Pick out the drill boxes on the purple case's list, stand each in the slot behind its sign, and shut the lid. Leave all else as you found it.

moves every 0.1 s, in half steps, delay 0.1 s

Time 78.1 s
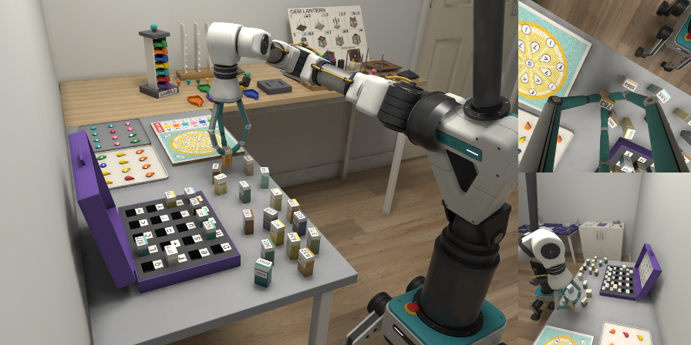C529 R478625511500600500538500408018t500486698i514508699m486508699e530584580

R457450403500498500500
R448478383
R444492376
R442496374e433472397
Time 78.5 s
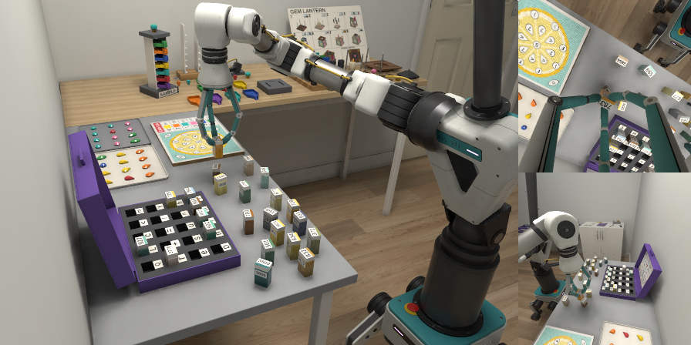C529 R471615497500600500539500408018t500486698i514508699m486508699e519577567

R442498374e439474391
R442498374e446470387
R444498374e454462384
R444498376500498502500e461466382
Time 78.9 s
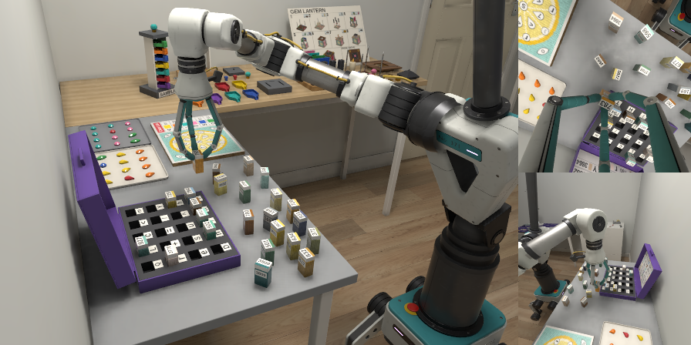C529 R461614476501600500539500408018t500486698i514508699m486508699e509571549

R442496376e465474374
R442498376e468486367
R442498374e474486356
R444498374
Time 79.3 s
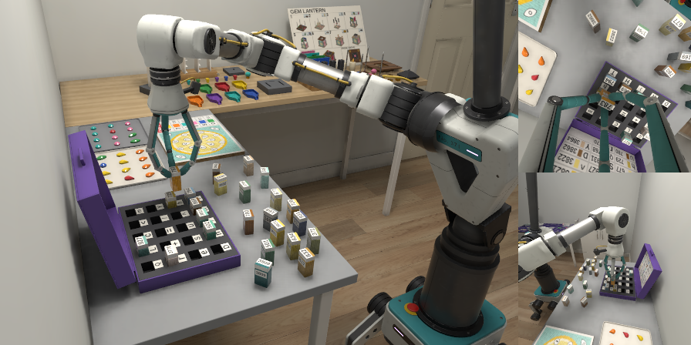C529 R451614456501600500540500408018t500486698i514508699m486508699e502566528

R446498377t500506498m513495495
R450498388
R458500406
R474506439
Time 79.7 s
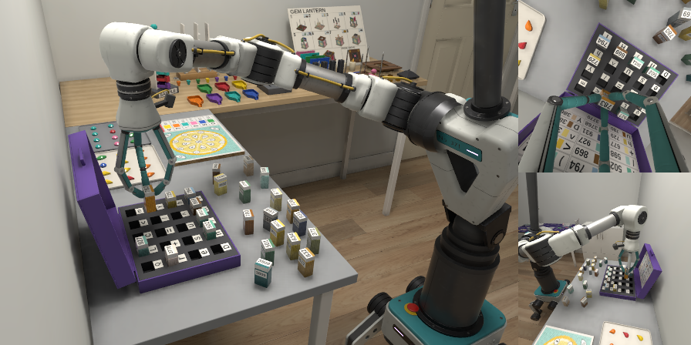C529 R441615435501600500540500408018t500486698i514508699m486508698e500564503

R490510469
R498510491i487495495m513495496
hold
hold
